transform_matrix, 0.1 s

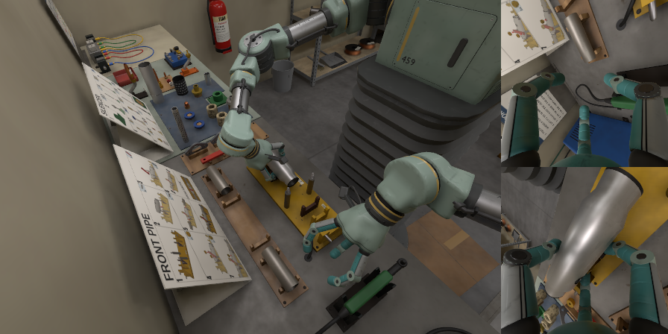R 459 -173 73, -53 -8 -85, 85 -6 -53, 63, tips 0 -46 146, 31 19 145, -31 19 145. L 565 172 166, 57 -7 -82, -82 -5 -57, 68, tips 0 42 147, 36 -21 147, -36 -21 147. Base. Camera 764 255 687, -30 -57 -76, -84 53 -7
right matrix: 0.008 0.849 -0.528 0.459 0.995 -0.058 -0.077 -0.173 -0.095 -0.525 -0.846 0.073; gripper: 0.063; thumb: 0.000 -0.046 0.146; index: 0.031 0.019 0.145; middle: -0.031 0.019 0.145
left matrix: -0.001 -0.820 0.573 0.565 -0.996 -0.050 -0.073 0.172 0.089 -0.570 -0.817 0.166; gripper: 0.068; thumb: 0.000 0.042 0.147; index: 0.036 -0.021 0.147; middle: -0.036 -0.021 0.147
base: 0.000 0.000 0.000

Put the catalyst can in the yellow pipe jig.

right matrix: 0.004 0.870 -0.492 0.460 0.996 -0.047 -0.076 -0.174 -0.089 -0.490 -0.867 0.085; gripper: 0.048; thumb: 0.000 -0.017 0.137; index: 0.006 0.003 0.134; middle: -0.006 0.002 0.134
left matrix: -0.001 -0.820 0.572 0.566 -0.996 -0.050 -0.073 0.172 0.089 -0.570 -0.817 0.165; index: 0.037 -0.021 0.147; middle: -0.037 -0.021 0.147
base: 0.000 0.000 -0.001
